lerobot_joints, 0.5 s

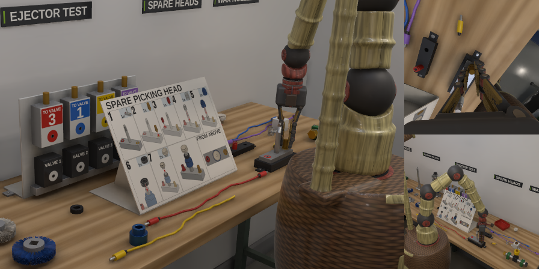R joints 23 9 37 108 -1 25 -158, 443 -178 68, 1 -1 -100, -70 -72 0, 14. Torso joints 275. Base. Camera -800 1128 692, 75 -58 -33, -59 -80 6
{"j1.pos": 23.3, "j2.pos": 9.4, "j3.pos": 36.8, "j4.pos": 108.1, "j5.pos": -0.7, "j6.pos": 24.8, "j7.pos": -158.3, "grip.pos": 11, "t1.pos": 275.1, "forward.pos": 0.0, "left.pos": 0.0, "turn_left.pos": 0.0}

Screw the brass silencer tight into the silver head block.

{"j1.pos": 23.4, "j2.pos": 9.5, "j3.pos": 37.1, "j4.pos": 107.6, "j5.pos": -0.4, "j6.pos": 25.4, "j7.pos": -98.1, "grip.pos": 7, "t1.pos": 275.1, "forward.pos": 0.0, "left.pos": 0.0, "turn_left.pos": 0.0}
